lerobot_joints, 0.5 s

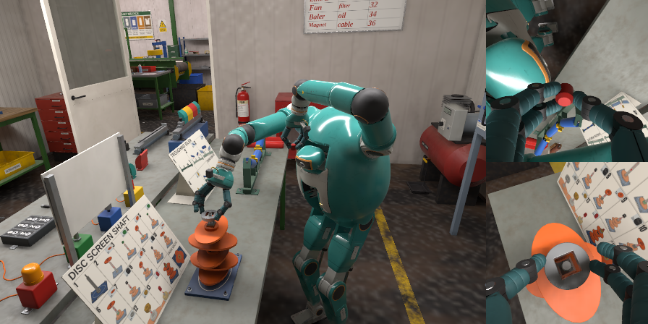R joints 95 13 -53 58 53 -75 120, 644 116 1038, 53 23 -82, 49 -87 7, 55, tips 0 -34 146, 12 43 147, -12 34 147. L joints 127 60 -72 128 130 -70 -94, 238 9 1157, -5 -29 -96, 98 -19 0, 11, tips 0 14 145, 12 -15 146, -12 -13 146. Torso joints 478. Base. Camera 956 964 1580, -43 -82 -38, -88 47 -4
{"right_j1.pos": 95.1, "right_j2.pos": 12.9, "right_j3.pos": -53.3, "right_j4.pos": 57.8, "right_j5.pos": 52.9, "right_j6.pos": -75.0, "right_j7.pos": 120.1, "right_grip.pos": 43, "right_thumb_x.pos": 0.0, "right_thumb_y.pos": -33.6, "right_thumb_z.pos": 145.7, "right_index_x.pos": 11.5, "right_index_y.pos": 42.8, "right_index_z.pos": 146.8, "right_middle_x.pos": -11.5, "right_middle_y.pos": 33.6, "right_middle_z.pos": 147.0, "left_j1.pos": 127.2, "left_j2.pos": 60.1, "left_j3.pos": -72.1, "left_j4.pos": 128.5, "left_j5.pos": 129.6, "left_j6.pos": -69.9, "left_j7.pos": -94.5, "left_grip.pos": 8, "left_thumb_x.pos": 0.0, "left_thumb_y.pos": 13.8, "left_thumb_z.pos": 145.0, "left_index_x.pos": 11.5, "left_index_y.pos": -15.1, "left_index_z.pos": 146.1, "left_middle_x.pos": -11.5, "left_middle_y.pos": -12.9, "left_middle_z.pos": 146.4, "t1.pos": 477.7, "forward.pos": 0.0, "left.pos": 0.0, "turn_left.pos": 0.0}

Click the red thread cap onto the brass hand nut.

{"right_j1.pos": 92.3, "right_j2.pos": 12.4, "right_j3.pos": -54.2, "right_j4.pos": 58.2, "right_j5.pos": 51.1, "right_j6.pos": -73.1, "right_j7.pos": 120.7, "right_grip.pos": 31, "right_thumb_x.pos": 0.0, "right_thumb_y.pos": -27.2, "right_thumb_z.pos": 144.6, "right_index_x.pos": 11.5, "right_index_y.pos": 42.5, "right_index_z.pos": 146.8, "right_middle_x.pos": -11.5, "right_middle_y.pos": 21.3, "right_middle_z.pos": 144.9, "left_j1.pos": 127.2, "left_j2.pos": 60.1, "left_j3.pos": -72.1, "left_j4.pos": 128.5, "left_j5.pos": 129.6, "left_j6.pos": -69.9, "left_j7.pos": -94.5, "left_grip.pos": 0, "left_thumb_x.pos": 0.0, "left_thumb_y.pos": 0.1, "left_thumb_z.pos": 139.6, "left_index_x.pos": 11.5, "left_index_y.pos": -3.1, "left_index_z.pos": 141.8, "left_middle_x.pos": -11.5, "left_middle_y.pos": -1.8, "left_middle_z.pos": 142.3, "t1.pos": 477.9, "forward.pos": 0.1, "left.pos": 0.1, "turn_left.pos": 0.0}
